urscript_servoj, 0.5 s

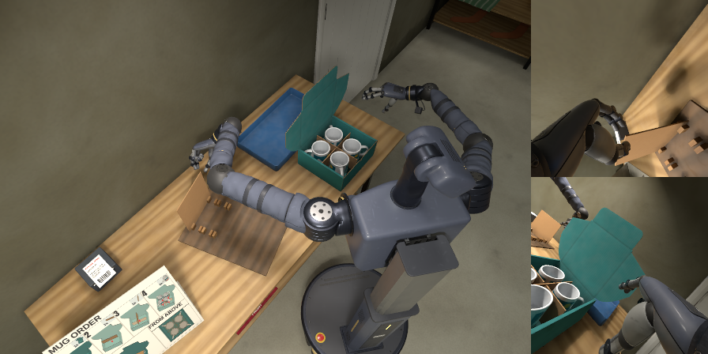R joints 58 39 -55 58 131 -54 -78, 683 -192 215, 26 51 -82, 36 74 57, 96, tips 15 -12 123, 24 105 124, 6 106 125, -10 40 66, -21 39 60. L joints 91 56 -110 72 49 -99 59, 507 584 212, -61 36 -70, -55 -84 4, 25, tips 15 -27 124, 24 -67 125, 6 -67 125, -10 -40 66, -21 -39 60. Torso joints 761. Base. Camera -395 408 1451, 54 -5 -84, -17 -98 -6
servoj([1.0207, 0.6869, -0.9578, 1.0189, 2.2902, -0.9344, -1.3679]) # right
rq_move(0) # right
set_thumb([0.015, -0.012, 0.123]) # right
set_index([0.024, 0.105, 0.124]) # right
set_middle([0.006, 0.106, 0.125]) # right
set_ring([-0.010, 0.040, 0.066]) # right
set_little([-0.021, 0.039, 0.060]) # right
servoj([1.5843, 0.9838, -1.9137, 1.2621, 0.8552, -1.7298, 1.0298]) # left
rq_move(188) # left
set_thumb([0.015, -0.027, 0.124]) # left
set_index([0.024, -0.067, 0.125]) # left
set_middle([0.006, -0.067, 0.125]) # left
set_ring([-0.010, -0.040, 0.066]) # left
set_little([-0.021, -0.039, 0.060]) # left
set_torso([0.761])
set_base([0.000, 0.000, 0.0000])

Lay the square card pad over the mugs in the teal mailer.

servoj([1.0247, 0.6892, -0.9591, 1.0230, 2.2890, -0.9342, -1.3614]) # right
set_index([0.024, 0.106, 0.124]) # right
set_ring([-0.010, 0.040, 0.065]) # right
set_little([-0.021, 0.040, 0.060]) # right
servoj([1.5694, 1.0403, -1.9645, 1.3186, 0.8533, -1.6810, 1.0799]) # left
set_torso([0.758])
set_base([0.000, 0.000, -0.0002])
